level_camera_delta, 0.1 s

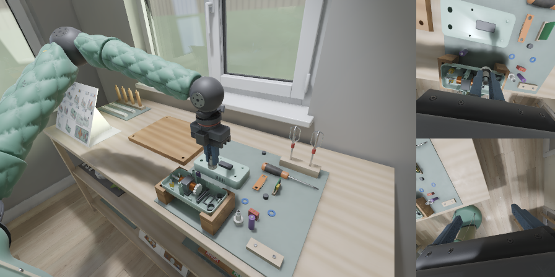R 308 235 127, 0 100 0, 74 0 -67, 110. L -15 391 489, 0 100 -1, 78 -1 -63, 15. Base. Camera 553, -4 54 84, 100 7 0

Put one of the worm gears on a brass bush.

R500500500 L449487511500500501485 B500500500
